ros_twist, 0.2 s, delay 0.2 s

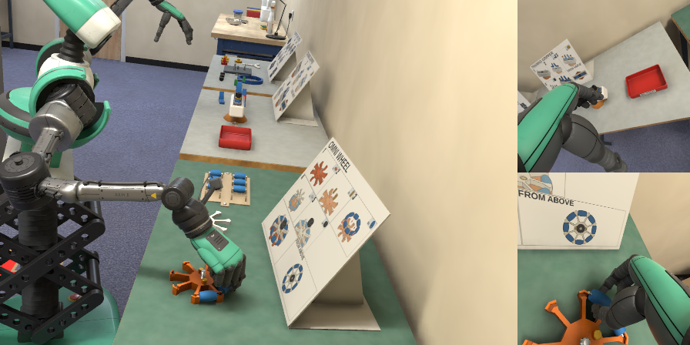R 360 -705 32, 15 14 -98, 65 -76 -1, 8, tips 16 30 124, 15 61 125, 7 45 63, -11 43 56, -22 41 51. L 420 328 348, 0 0 -100, -100 0 0, 96, tips 15 12 123, 21 -106 124, 4 -106 125, -13 -107 122, -28 -104 102. Base. Camera 43 -1565 663, 35 86 -38, 94 -33 13

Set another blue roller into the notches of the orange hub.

right_twist: {linear: {x: 0.007, y: 0.005, z: -0.028}, angular: {x: -0.32, y: 0.34, z: 0.00}}
right_gripper: {position: 0.000}
right_thumb: {thumb_x: 0.000, thumb_y: 0.000, thumb_z: 0.000}
right_index: {index_x: 0.000, index_y: 0.000, index_z: 0.000}
right_middle: {middle_x: 0.000, middle_y: 0.000, middle_z: 0.000}
right_ring: {ring_x: 0.000, ring_y: 0.000, ring_z: 0.000}
right_little: {little_x: 0.000, little_y: 0.000, little_z: 0.000}
left_twist: {linear: {x: 0.000, y: 0.000, z: 0.000}, angular: {x: 0.00, y: 0.00, z: 0.00}}
left_gripper: {position: 0.096}
left_thumb: {thumb_x: 0.000, thumb_y: 0.000, thumb_z: 0.000}
left_index: {index_x: 0.000, index_y: 0.000, index_z: 0.000}
left_middle: {middle_x: 0.000, middle_y: 0.000, middle_z: 0.000}
left_ring: {ring_x: 0.000, ring_y: 0.000, ring_z: 0.000}
left_little: {little_x: 0.000, little_y: 0.000, little_z: 0.000}
cmd_vel: {linear: {x: 0.000, y: 0.000}, angular: {z: 0.00}}
